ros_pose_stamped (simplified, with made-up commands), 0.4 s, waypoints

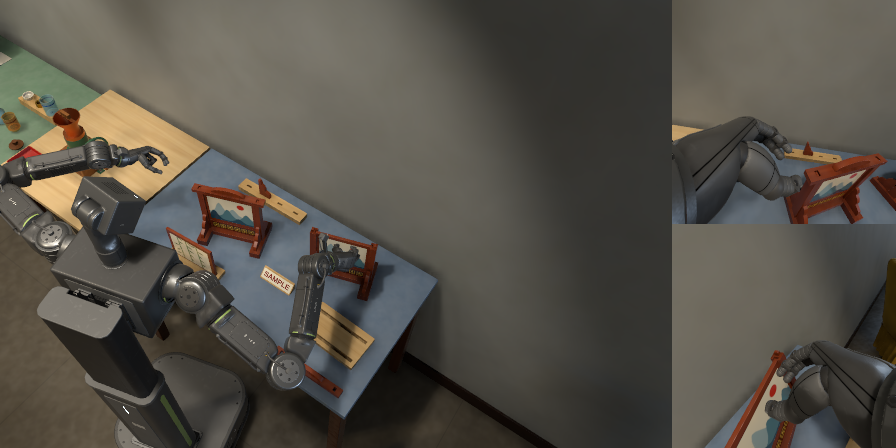R 432 -498 1083, 77 30 -57, 20 -95 -23, 32, tips 13 17 105, 20 62 105, 6 61 105, -9 34 55, -18 33 49. L 482 150 1141, 4 -77 -64, -99 -9 4, 29, tips 13 -19 104, 20 -60 105, 5 -60 105, -8 -34 55, -18 -33 50. Base. Camera -502 -740 2523, 57 17 -81, 33 -94 4
right_pose: {position: {x: 0.4324, y: -0.4980, z: 1.0828}, orientation: {x: -0.884, y: -0.039, z: -0.441, w: 0.148}}
right_gripper: {position: 0.0316}
right_thumb: {thumb_x: 0.0128, thumb_y: 0.0173, thumb_z: 0.1046}
right_index: {index_x: 0.0195, index_y: 0.0615, index_z: 0.1054}
right_middle: {middle_x: 0.0056, middle_y: 0.0614, middle_z: 0.1053}
right_ring: {ring_x: -0.0085, ring_y: 0.0340, ring_z: 0.0552}
right_little: {little_x: -0.0182, little_y: 0.0330, little_z: 0.0495}
left_pose: {position: {x: 0.4825, y: 0.1501, z: 1.1413}, orientation: {x: 0.676, y: -0.602, z: 0.300, w: 0.300}}
left_gripper: {position: 0.0288}
left_thumb: {thumb_x: 0.0130, thumb_y: -0.0186, thumb_z: 0.1041}
left_index: {index_x: 0.0201, index_y: -0.0600, index_z: 0.1053}
left_middle: {middle_x: 0.0047, middle_y: -0.0601, middle_z: 0.1047}
left_ring: {ring_x: -0.0083, ring_y: -0.0340, ring_z: 0.0552}
left_little: {little_x: -0.0180, little_y: -0.0329, little_z: 0.0501}
base: {forward: 0.0000, left: 0.0000, turn_left: 0.000}

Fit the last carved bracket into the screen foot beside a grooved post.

right_pose: {position: {x: 0.4798, y: -0.4816, z: 1.1418}, orientation: {x: -0.890, y: -0.172, z: -0.410, w: 0.098}}
right_gripper: {position: 0.0314}
right_thumb: {thumb_x: 0.0134, thumb_y: 0.0175, thumb_z: 0.1050}
right_index: {index_x: 0.0195, index_y: 0.0607, index_z: 0.1055}
right_middle: {middle_x: 0.0056, middle_y: 0.0613, middle_z: 0.1052}
right_ring: {ring_x: -0.0085, ring_y: 0.0341, ring_z: 0.0549}
right_little: {little_x: -0.0179, little_y: 0.0331, little_z: 0.0487}
left_pose: {position: {x: 0.4826, y: 0.1498, z: 1.1411}, orientation: {x: 0.676, y: -0.603, z: 0.300, w: 0.299}}
left_gripper: {position: 0.0291}
left_thumb: {thumb_x: 0.0130, thumb_y: -0.0187, thumb_z: 0.1041}
left_ring: {ring_x: -0.0083, ring_y: -0.0340, ring_z: 0.0545}
left_little: {little_x: -0.0179, little_y: -0.0330, little_z: 0.0504}
base: {forward: -0.0001, left: 0.0000, turn_left: 0.001}
